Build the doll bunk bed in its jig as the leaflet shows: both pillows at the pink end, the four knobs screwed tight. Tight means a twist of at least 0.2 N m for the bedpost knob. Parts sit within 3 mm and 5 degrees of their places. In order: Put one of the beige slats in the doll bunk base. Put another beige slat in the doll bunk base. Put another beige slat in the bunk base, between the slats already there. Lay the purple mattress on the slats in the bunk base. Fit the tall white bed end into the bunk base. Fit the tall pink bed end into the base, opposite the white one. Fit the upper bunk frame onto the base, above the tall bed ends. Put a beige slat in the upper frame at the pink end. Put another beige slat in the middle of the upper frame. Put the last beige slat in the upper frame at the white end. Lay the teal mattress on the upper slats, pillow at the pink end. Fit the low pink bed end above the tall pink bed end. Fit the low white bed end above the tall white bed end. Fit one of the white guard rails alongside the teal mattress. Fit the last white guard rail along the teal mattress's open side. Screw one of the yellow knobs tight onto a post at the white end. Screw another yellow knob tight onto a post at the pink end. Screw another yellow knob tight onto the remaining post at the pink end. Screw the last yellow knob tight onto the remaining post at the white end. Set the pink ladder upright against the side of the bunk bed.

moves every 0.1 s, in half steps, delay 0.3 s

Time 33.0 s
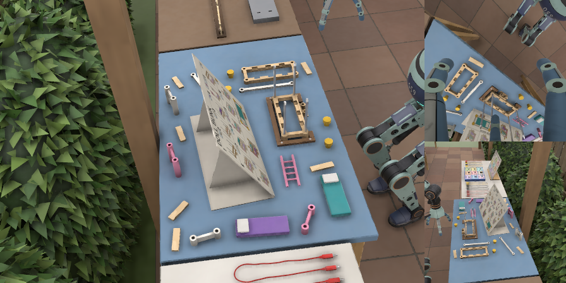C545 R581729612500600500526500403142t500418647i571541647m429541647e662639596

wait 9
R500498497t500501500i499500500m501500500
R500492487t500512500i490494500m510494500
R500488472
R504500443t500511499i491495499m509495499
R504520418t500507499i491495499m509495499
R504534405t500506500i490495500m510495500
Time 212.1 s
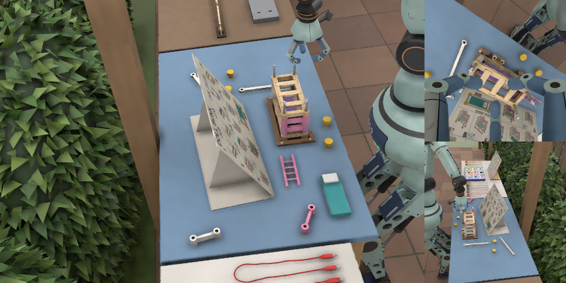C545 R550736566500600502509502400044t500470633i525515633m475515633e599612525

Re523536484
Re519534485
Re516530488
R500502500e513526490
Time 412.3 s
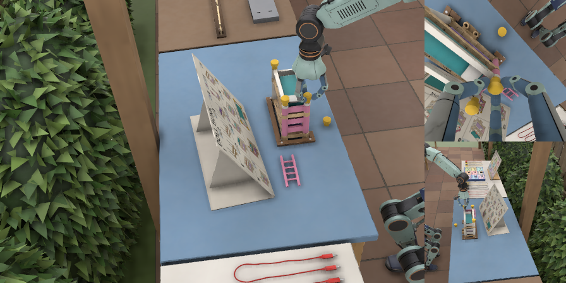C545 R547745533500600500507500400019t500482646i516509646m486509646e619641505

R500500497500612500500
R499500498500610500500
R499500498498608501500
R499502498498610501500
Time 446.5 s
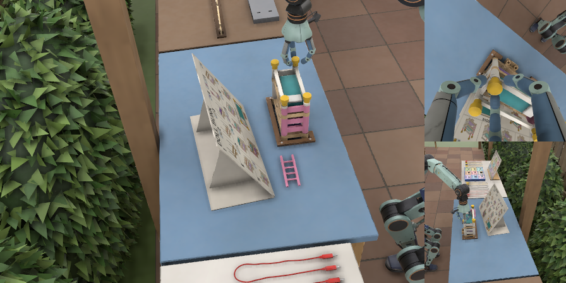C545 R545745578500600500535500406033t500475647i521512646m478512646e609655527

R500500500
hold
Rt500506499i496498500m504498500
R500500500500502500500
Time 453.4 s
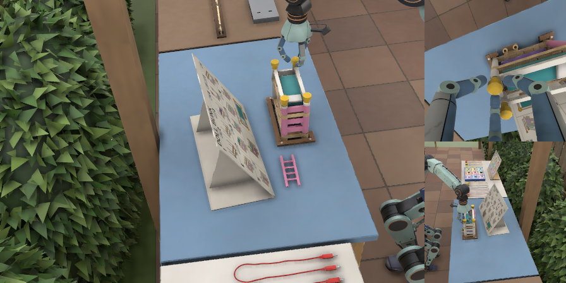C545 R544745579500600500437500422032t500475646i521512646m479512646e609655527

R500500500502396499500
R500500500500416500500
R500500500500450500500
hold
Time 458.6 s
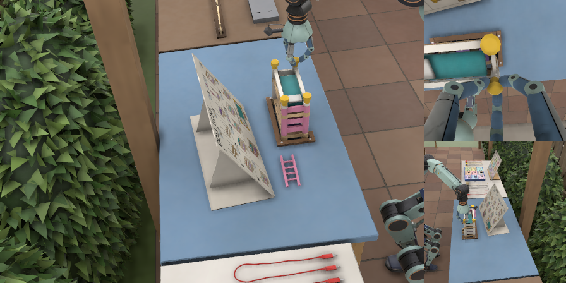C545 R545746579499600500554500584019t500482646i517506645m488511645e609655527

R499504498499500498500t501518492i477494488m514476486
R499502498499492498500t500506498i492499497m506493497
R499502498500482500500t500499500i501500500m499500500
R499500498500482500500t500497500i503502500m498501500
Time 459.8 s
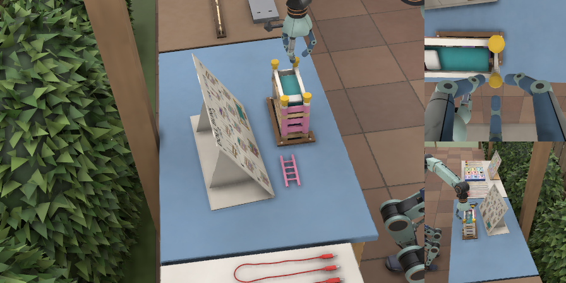C545 R544738579500600500543500590039t500472646i524513646m476515646e611653526

R500496500
hold
hold
R499490496502494499500t500494500i506504500m494503500
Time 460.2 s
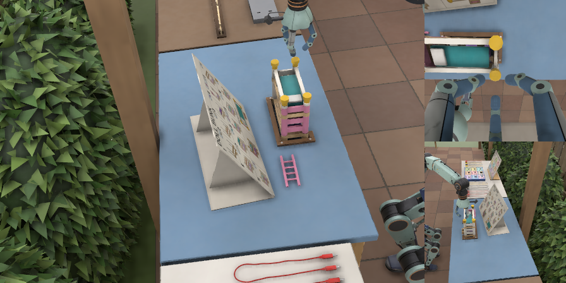C545 R545734579500600500543500590039t500472646i524514646m476514647e611652526

R498480491504486499500t500485500i513508500m487507500
R499480486509468498500
R499486480512452496500
R500492477515444496500i504502500
R500494477514442499500
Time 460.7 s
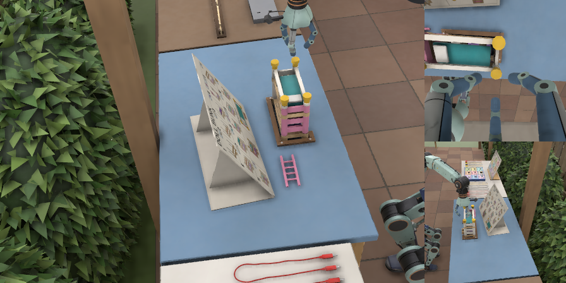C545 R544731578500600502535498593057t500463646i531518646m469518647e612651524

R498496476516440500500
R498498476515440503500
R500498474515440503500
R501498476514442504500
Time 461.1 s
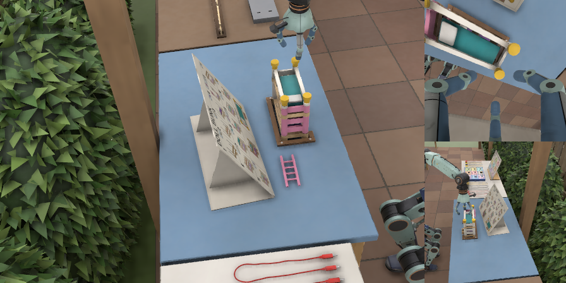C545 R544730573499599512494488599069t500457646i537521646m463521647e615647518

R500500474513442507500
R501502476512442508500
R503502478510442510500
R501502479510440510500
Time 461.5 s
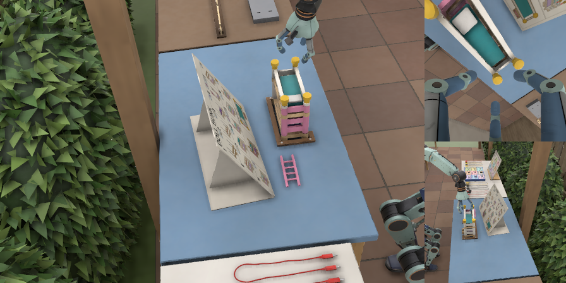C545 R544729568488597521452476585069t500457646i537521646m463521647e621641512

R501502479509440511500
R500504477507440512500
R501506479506442513500
R501506482504442515500
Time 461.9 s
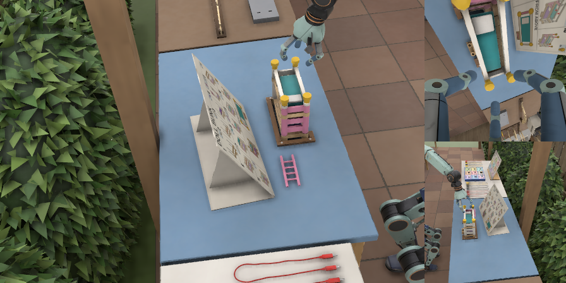C545 R543730562470593519421464549069t500457646i537521646m463521647e629636507

R501508482501442514500
R500512484501446514500
R498518488502464509500
R499520493501480504500
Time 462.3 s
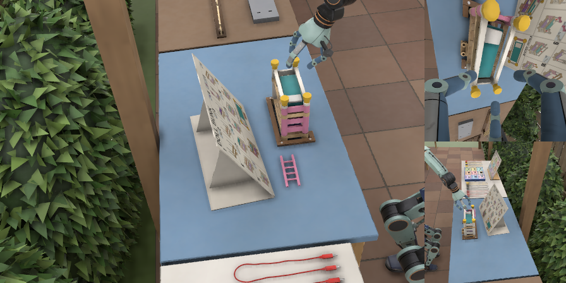C545 R543731557455589505412454511069t500457646i537521646m463521647e632634507

R501514494
hold
R500500500
hold
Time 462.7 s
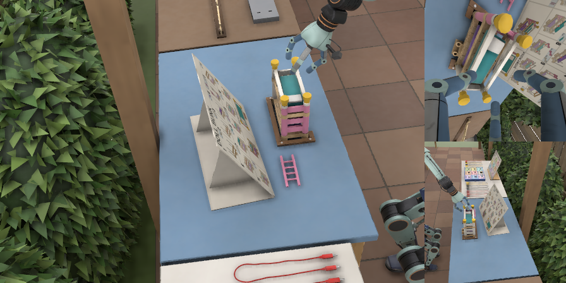C545 R543734555450587497413450495069t500457646i537521646m463521647e631635508

hold
R500500500500498500500
R500510500
R498528501
R496544501
R496556501
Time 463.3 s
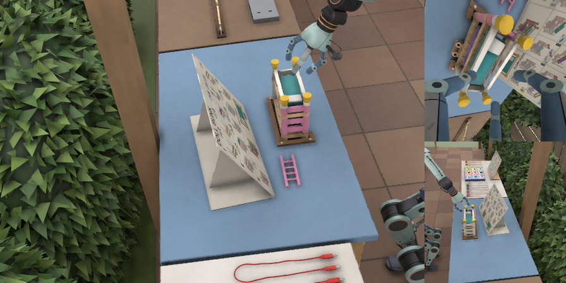C545 R543735555450587497413450494069t500457646i537521646m463521647e631635509

R497558500
R494558499
R489542499
R486522498
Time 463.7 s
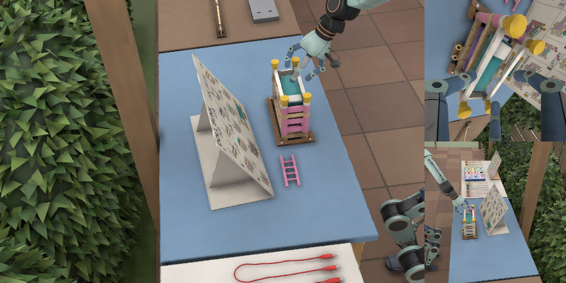C545 R542745556451587497413450494069t500457646i537521646m463521647e625639512

R486506498
R489500499
R492498499
R493498501
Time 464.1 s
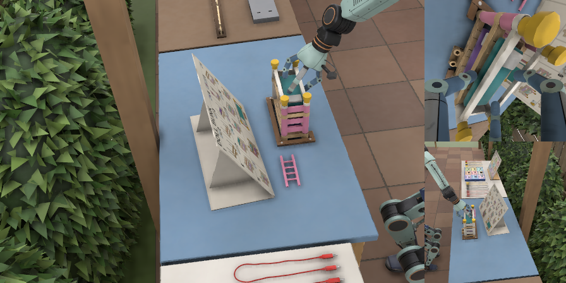C545 R540752555451587497413450494069t500457646i537521646m463521647e621641514

R494500499
R494500499
R494500499
hold
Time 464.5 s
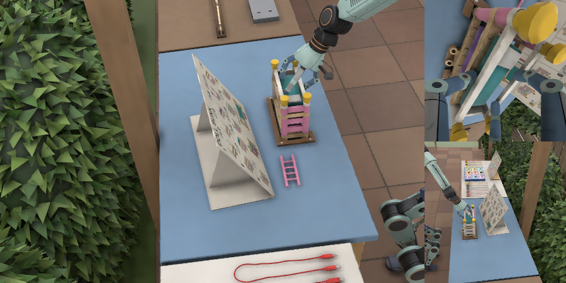C545 R538752555451587497413450494069t500457646i537521646m463521647e621642515

Rm499501500
Rm499502500
hold
R508500501i500502500
R522500503
R527484502i500501500
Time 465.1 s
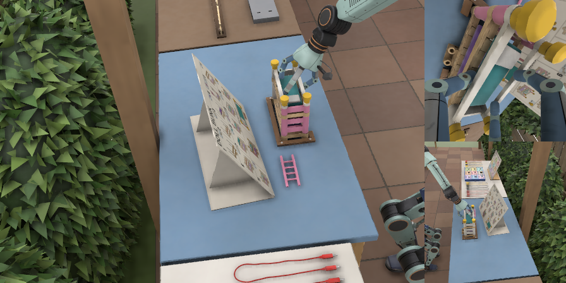C545 R537752555450587497413450494069t500457646i537521646m463520646e621642515

R521460501
R511442501500500500500i500499500
R503436500m500499500
R500442500
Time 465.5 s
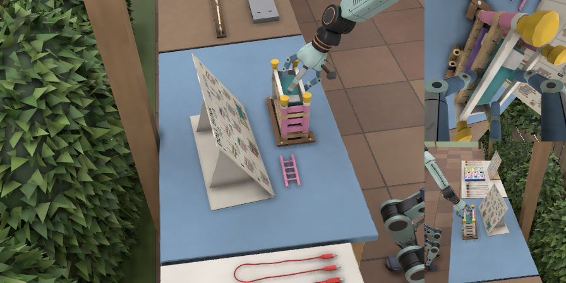C545 R541750555450587497414450494070t500457646i537522646m463522647e625639513

R500456500
R500472500
hold
hold
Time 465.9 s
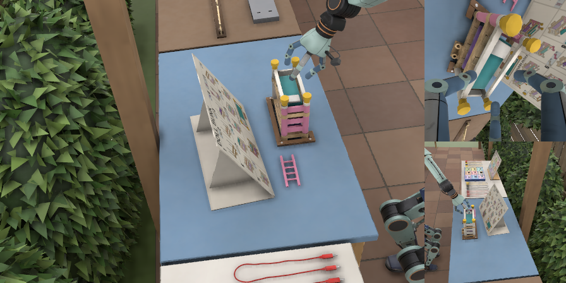C545 R542737556450587497414450494070t500457646i537521646m462521647e630636509

hold
hold
Rt500499500
Rt500494502i505503502m495503502
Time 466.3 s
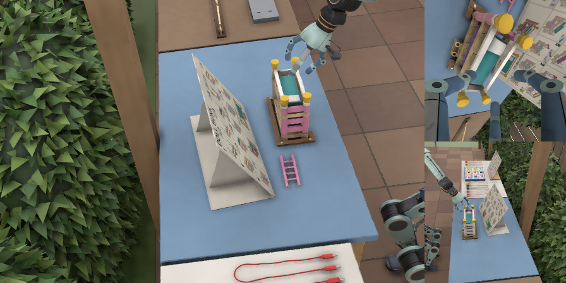C545 R542735555450587497414450494070t500457646i537521646m462521647e631635509

Rt500485503i516509503m485509503
Rt500468502i525515502m477514502
Rt500467499i525514499m472517498
Rt500479498i520512497
Rt500489497
hold
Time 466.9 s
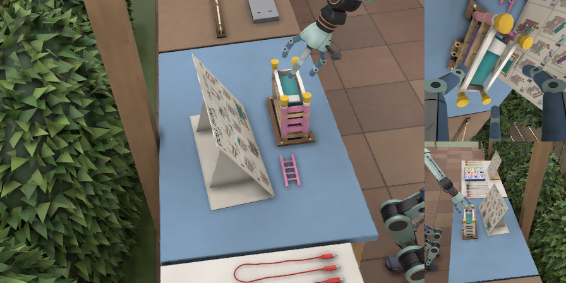C545 R542735555450587497414450494124t500428649i560534649m441534649e631635509

hold
R498488488500504500500t500506500i495497500m505497500
R497480474500510497500t500514500i490494500m510494500
R494484444500524490500m510494500
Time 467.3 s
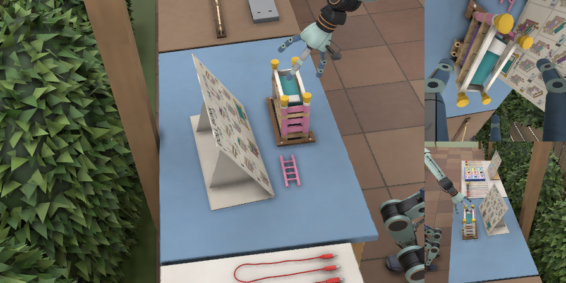C545 R542735555450587497414450494142t500417647i571541647m430541647e631635509

R489496419499538486500t500509499i491495499m509495499
R485504404499546486500t500506500i491495500m509495500
R486508402496550485500t500505500i491494500m510494500
R484512400493552485500t500505500i490494500m510494500
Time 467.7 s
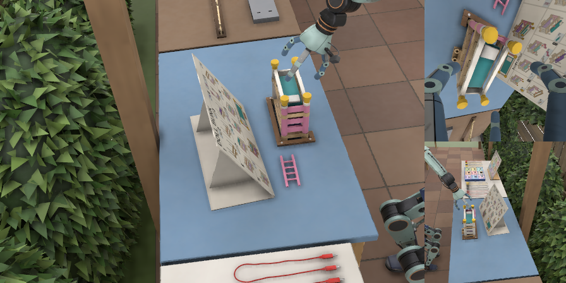C545 R541732544456590505411456510121t500431647i560535647m441534647e634633502

R485514397493552485500t500506500i490494500m510494500
R485518397490552485500t500507500i490494500m510494500
R484524400489554486500t500508500i490494500m510494499
R484538406487554487500t500509500i490494496m510494495
